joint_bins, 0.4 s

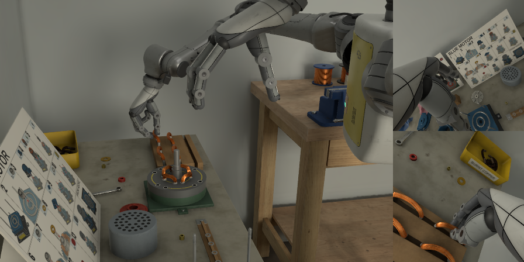R joints 78 63 -89 101 80 -57 37, 665 -274 62, -34 -13 -93, 87 33 -36, 3, tips 17 40 134, 25 60 136, 7 60 136, -11 44 66. L joints 108 112 -68 135 -84 93 -111, 368 350 375, 0 0 -100, -92 -39 0, 104, tips 9 10 133, 25 -112 135, 6 -113 135, -11 -113 131. Torso joints 694. Base. Camera 321 1020 566, 15 -92 -35, -99 -16 0

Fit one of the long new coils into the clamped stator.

134 132 132 131 135 121 126 0 128 128 128 128 127 127 128 128 128 128 129 125 128 128 128 128 128 128 128 255 128 128 128 128 128 128 128 128 128 128 128 128 128 128 128 128
